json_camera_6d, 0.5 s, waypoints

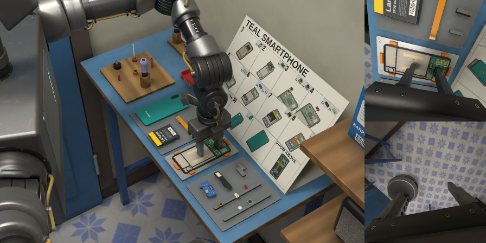R 65 402 837, 1 70 72, 19 70 -69, 110. L 75 74 1451, 3 69 72, 84 -40 36, 48. Base. Camera 1939, -1 -70 -72
{"right": {"position": [0.065, 0.402, 0.837], "rotation": [0.982, -0.142, 0.122, 0.187, 0.704, -0.685], "gripper": 0.110}, "left": {"position": [0.075, 0.074, 1.451], "rotation": [-0.540, -0.599, 0.592, 0.842, -0.405, 0.357], "gripper": 0.048}, "base": [0.000, 0.000, 0.000]}

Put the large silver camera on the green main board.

{"right": {"position": [0.067, 0.402, 0.838], "rotation": [0.982, -0.140, 0.123, 0.187, 0.704, -0.686], "gripper": 0.110}, "left": {"position": [0.075, 0.068, 1.447], "rotation": [-0.539, -0.600, 0.591, 0.842, -0.393, 0.369], "gripper": 0.048}, "base": [0.000, 0.000, -0.001]}
